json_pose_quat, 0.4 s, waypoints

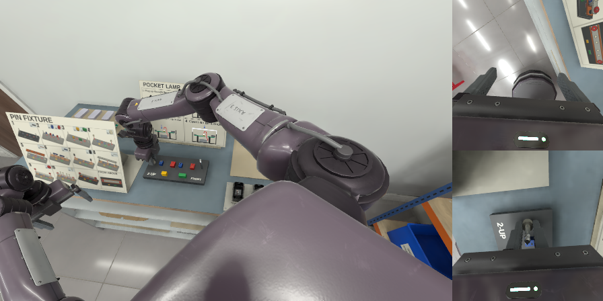R 640 -180 47, 10 7 -99, 54 -84 0, 18. L 621 129 106, 0 0 -100, 0 -100 0, 110. Base. Head -49 52. Camera 107 -58 680, 40 -47 -79, -76 -65 0
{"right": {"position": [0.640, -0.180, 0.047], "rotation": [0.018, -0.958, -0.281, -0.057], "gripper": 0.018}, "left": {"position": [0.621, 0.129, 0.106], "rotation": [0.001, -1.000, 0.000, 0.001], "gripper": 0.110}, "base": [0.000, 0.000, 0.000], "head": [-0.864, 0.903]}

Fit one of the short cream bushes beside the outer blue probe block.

{"right": {"position": [0.639, -0.181, 0.040], "rotation": [0.018, -0.958, -0.281, -0.058], "gripper": 0.000}, "left": {"rotation": [0.000, -1.000, 0.000, 0.000]}}
